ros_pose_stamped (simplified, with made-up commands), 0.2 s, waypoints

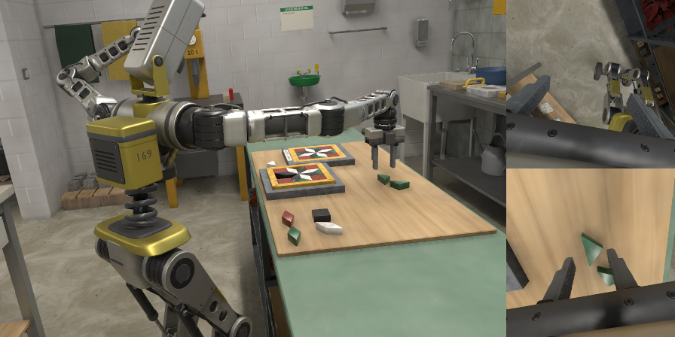R 572 -436 932, 0 1 -100, 73 -69 -1, 46. L 282 338 1179, 0 0 -100, 0 -100 0, 110. Base. Camera -665 -974 1368, 71 63 -31, 64 -76 -8
right_pose: {position: {x: 0.5717, y: -0.4365, z: 0.9319}, orientation: {x: -0.918, y: -0.396, z: -0.001, w: 0.005}}
right_gripper: {position: 0.0462}
left_pose: {position: {x: 0.2820, y: 0.3383, z: 1.1788}, orientation: {x: -1.000, y: 0.000, z: -0.001, w: 0.000}}
left_gripper: {position: 0.1100}
base: {forward: 0.0000, left: 0.0000, turn_left: 0.000}

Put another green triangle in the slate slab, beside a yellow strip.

right_pose: {position: {x: 0.5754, y: -0.4402, z: 0.9299}, orientation: {x: -0.917, y: -0.399, z: 0.000, w: -0.001}}
left_pose: {position: {x: 0.2818, y: 0.3384, z: 1.1787}, orientation: {x: -1.000, y: 0.000, z: -0.001, w: 0.000}}
